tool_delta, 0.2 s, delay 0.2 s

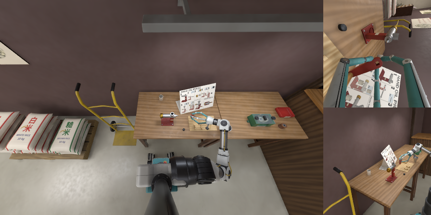R 299 996 449, -81 40 43, -10 -82 57, 30, tips 0 -19 198, 15 10 198, -23 12 198. Base. Camera 1165, 0 87 49, 100 1 0

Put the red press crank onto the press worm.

R524514581499549546485t498525491i481488493m534476483 B500500500
